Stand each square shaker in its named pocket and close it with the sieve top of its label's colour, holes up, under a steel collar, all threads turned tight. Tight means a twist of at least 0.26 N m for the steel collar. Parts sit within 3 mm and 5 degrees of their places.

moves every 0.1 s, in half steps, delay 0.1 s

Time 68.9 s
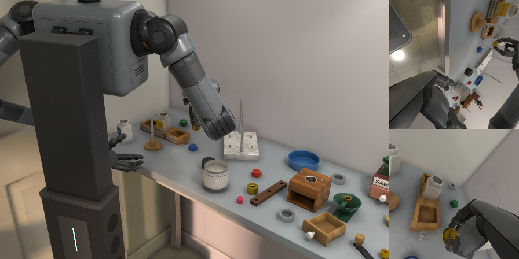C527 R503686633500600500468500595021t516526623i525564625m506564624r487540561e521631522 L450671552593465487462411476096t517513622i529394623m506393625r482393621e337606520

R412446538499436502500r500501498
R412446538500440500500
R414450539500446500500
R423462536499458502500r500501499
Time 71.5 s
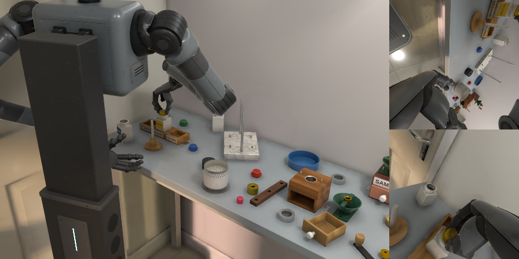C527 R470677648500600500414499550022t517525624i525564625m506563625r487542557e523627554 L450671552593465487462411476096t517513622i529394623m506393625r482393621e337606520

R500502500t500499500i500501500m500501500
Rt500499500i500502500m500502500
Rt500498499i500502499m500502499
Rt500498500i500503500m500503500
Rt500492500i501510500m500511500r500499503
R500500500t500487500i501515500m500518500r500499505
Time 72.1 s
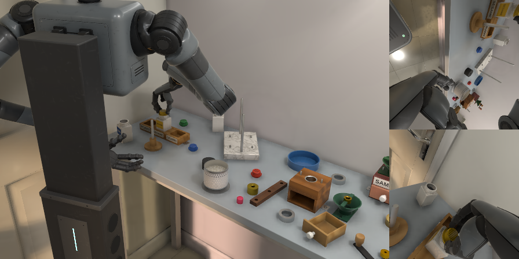C527 R470678648500600500414500550027t516523623i525566625m506566624r487542557e523627554 L450671553593465487462411476096t517513622i529394623m506393625r482393621e337606520

Rt500484500i502518500m500522499r500499505
Rt500486500i501515500m500516500r500499506
Rt500492500m500507500
Rr500500504
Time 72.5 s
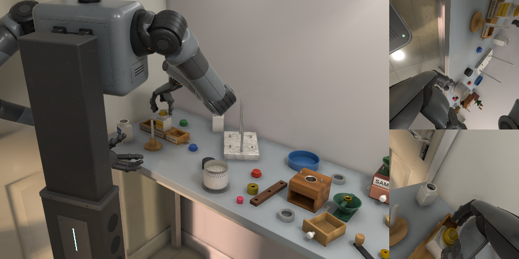C527 R470678648500600500414500550063t516507624i527585625m506588624r487541563e523627554 L450671553593465487462411476096t517513622i529394623m506393625r482393621e337606520

hold
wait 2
R500498500
R501484498
R502464497
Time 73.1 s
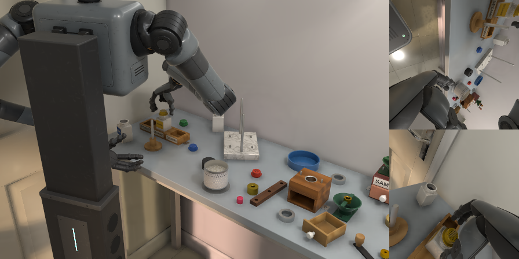C527 R470678648499600500414500550069t516504623i527589625m506590624r487541567e523627554 L450671553593465487462411476096t517513622i529394623m506393625r482393621e337606520

R514458480501502498500
R533464452498504499500
R553480427498508499500
R565496411500510500500
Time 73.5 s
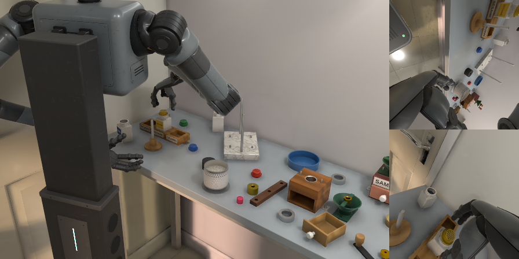C527 R474670643500600500414500552069t516504624i527589625m506590624r487541567e527626549 L450671553593464487462411476096t517513622i529394623m506393625r482393621e337606520

R571504400500510500500e531484381
R572508399500512500500
R571510400497514501500
R570510402497514501500
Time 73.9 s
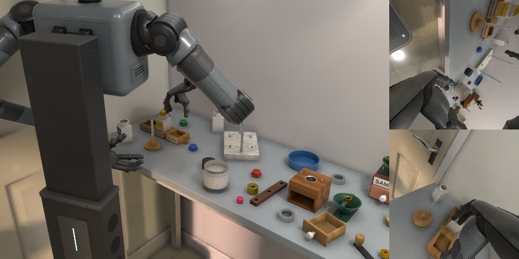C527 R489670623500600501419499559069t516504624i527589625m506590624r487541567e534622525 L450671552593465487462411476096t517513622i529394623m506393625r482393621e337606520

R570510402498514499500
R571510400498516499500e496438389
R571510400500518500500e487434392
R571510400500518500500e480430400
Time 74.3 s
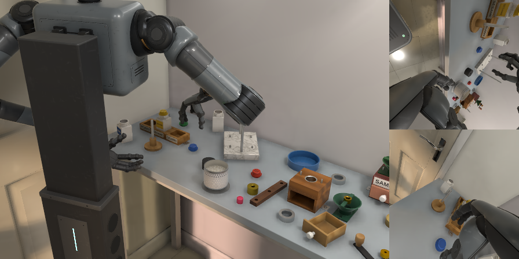C527 R504672602500600500426500568069t516504623i527589625m506590624r487541567e536610500 L450671553593465487462411476096t517513622i529394623m506393625r482393621e337606520

R570510402498518499500e473430412
R570510402498518499500e465434421
R571510400498518499500e459440429
R571510400498518499500e453450437
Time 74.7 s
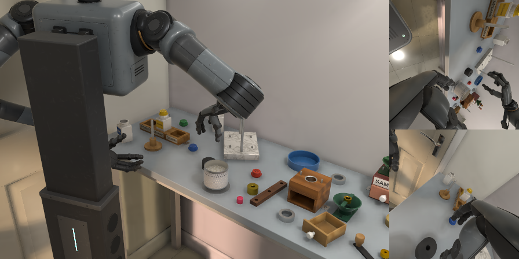C527 R519674580500600501436499577069t516504624i527589625m506590624r487541567e530595480 L450671552593465487462411476096t517513622i529394623m506393625r482393621e337606520

R571510400498518499500e448460446
R573510401498518499500e446472454
R574510402498518499500e424512459
R574510402498518499500e406550470
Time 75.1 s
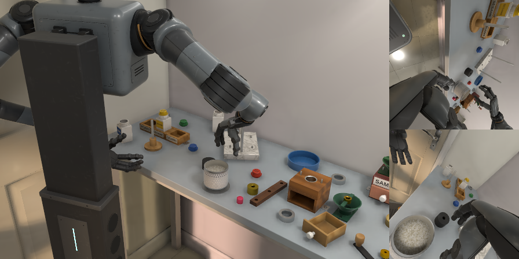C527 R535676558500600501448499585069t516504624i527589625m506590624r487541567e519586467 L450671552593465487462411476096t517513622i529394623m506393625r482393621e337605520

R574508400498518499500e403570487
R574508400497516501500e418576505
R570510402497516501500e442572519
R572512403497514501500e474542517
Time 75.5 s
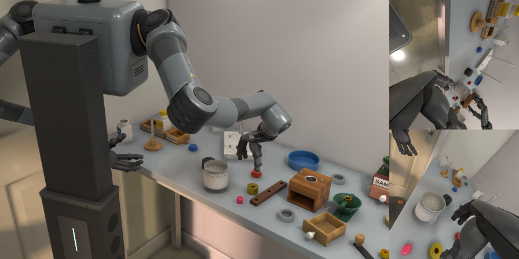C527 R551677537500600501459499591069t516504624i527589625m506590624r487541567e499599464 L450671552593465487462411476096t517513622i529394623m506393625r482393621e337606520

R572514403497514501500
R573518404498512499500
R567532412498512499500
R556550426498510499500
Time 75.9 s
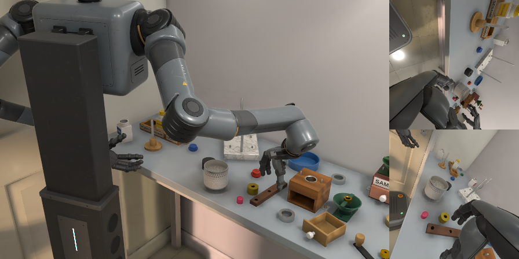C527 R566681515500600500469500595069t516504624i527589625m506590624r487541567e498604467 L450671553593465487462411476096t517513622i529394623m506393625r482393621e337605520

R538558448498506499500
R520552475498504499500
R507534492
R500514500
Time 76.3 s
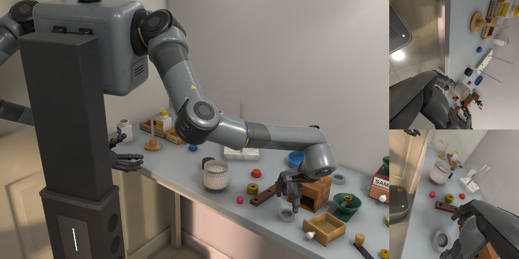C527 R574692503500600500474500597069t516504624i527589625m506589624r487541567e504608471 L450671552593465487462411476096t517513622i529394623m506393625r482393621e337605520

hold
hold
hold
R498514499t500506500i500497500m500495500
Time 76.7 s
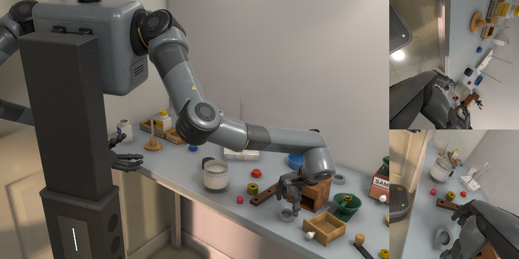C527 R574693503500600500474500597069t516504624i527589625m506589624r487541567e505609472 L450671552593465487462411476096t517513622i529394623m506393625r482393621e337605520

R498528499
R497534501i500497500m500495500
R497532501t500505500i500497500m500495500
R497524501t500504500i500497500m500495500
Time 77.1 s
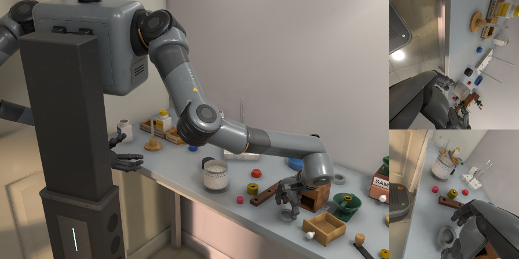C527 R574698503500600500475500597060t516509624i527586625m506585624r487541567e505611474 L450671552593465487462411476096t517513622i529394623m506393625r482393621e337605520

R498516499t500504500i500497500m500495500
R500508500t500504500i500496500m500495500
R500504500t500504500i500496500m500495500
Rt500504500i500496500m500495500
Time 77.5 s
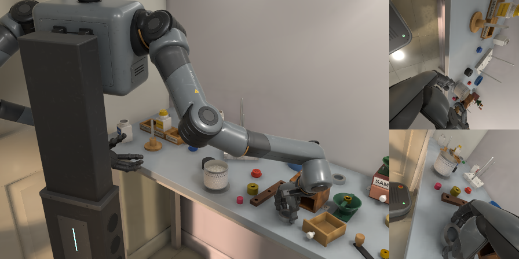C527 R574702503500600500474500597051t517513624i527583625m506579624r487541567e506613476 L450671552593465487462411476096t517513622i529394623m506393625r482393621e337605520

Rt500499500i500495500m500500501
Ri500495500m500501500
Ri499494500
Ri499494499
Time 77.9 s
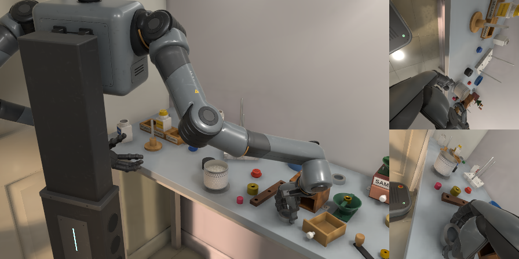C527 R574702503500600500474500597047t516514624i526577625m506577625r487541567e506613476 L450671552593465487462411476096t517513622i529394623m506393625r482393621e337605520

Rt501504500i500498500m500498500
R500496500t501511499i500497499m500495499r500500498
R499474502500498500500t501518498i500495499m500492498r500500497
R496448507500494500500i499492499m500493498
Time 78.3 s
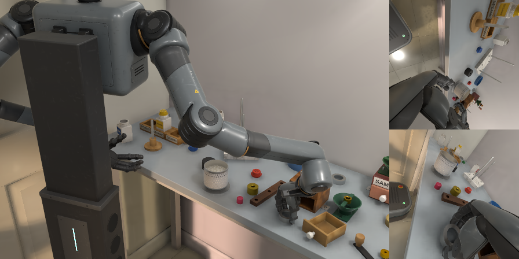C527 R574702503500600500474500597045t517514624i526575625m506576625r487541567e506613476 L450671552593465487462411476096t517513622i529394623m506393625r482393621e337605520

R484422523500484500500t501516497i499490498m500492498r500500497
R469410544502476501500m500491498r500500497
R451422566502468501500e487466471
R440444585499464502500r500500497
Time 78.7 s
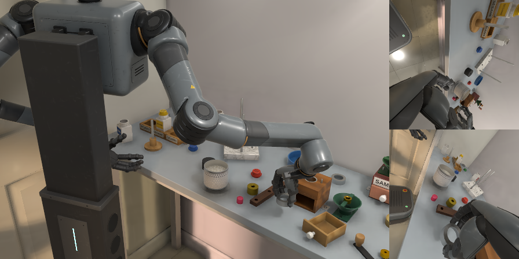C527 R571687508500600500464500593043t516516623i526575625m506575624r487541563e503607470 L450671552593465487462411476096t517513622i529394623m506393625r482393621e337605520

R432466595499460502500
R430478598502456501500
R429486600502454501500t502517498r500501497
R428488601501450503500
